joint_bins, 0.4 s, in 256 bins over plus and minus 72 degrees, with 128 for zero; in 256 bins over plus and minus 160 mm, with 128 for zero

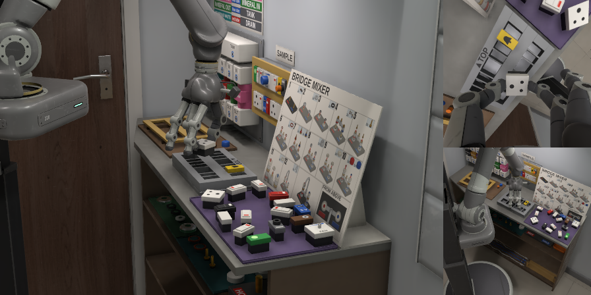R joints -47 31 -2 116 -14 43 143, 391 316 108, -2 -9 -100, -29 -95 9, 39, tips 0 -33 175, 30 94 176, 0 29 178, -30 94 176. Torso joints 853. Base. Camera 1068 -1284 633, -35 89 -30, 93 36 0

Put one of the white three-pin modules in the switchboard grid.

111 130 122 126 140 130 171 40 128 128 128 128 128 128 128 128 128 128 128 128 128 128 128 128
